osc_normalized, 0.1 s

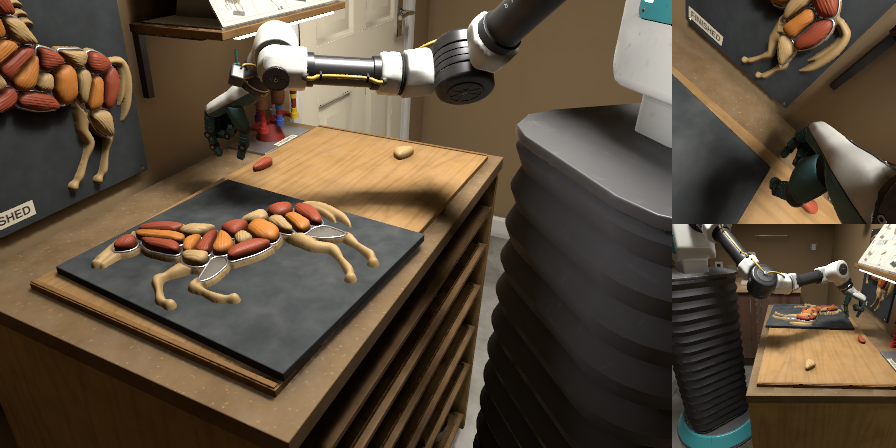R 474 -570 90, 1 0 -100, 83 -56 0, 19, tips 15 23 124, 15 71 126, 7 44 74, -10 40 66, -22 39 59. Base. Camera 465 455 471, -16 -86 -47, -98 19 -1

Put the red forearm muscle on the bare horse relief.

[-0.070, -0.104, -0.027, 0.003, 0.000, -0.023, 0.61, 0.000, 0.000, 0.000, 0.000, 0.000, 0.000, 0.000, 0.000, 0.000, 0.000, 0.000, 0.000, 0.000, 0.000, 0.000, 0.000, 0.000, 0.000]
